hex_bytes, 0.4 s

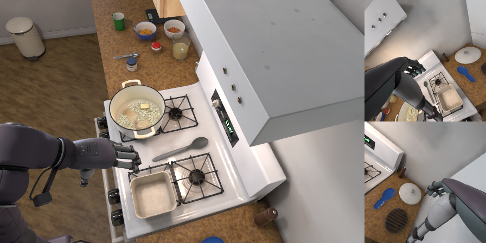R 88 706 -125, 0 100 0, 96 0 29, 114, tips 15 -24 137, 21 109 141, 4 109 141, -13 110 136, -28 111 118. L -137 629 217, 10 100 2, -95 10 -29, 114, tips 15 24 137, 21 -109 141, 4 -109 140, -13 -110 136, -28 -111 118. Camera 1205, 7 85 53, 100 -8 0

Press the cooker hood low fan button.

8007FC7FE800800800000800800800800800800800800800800800800800800800795682641B5E8487BA000800800800800800800800800800800800800800800800
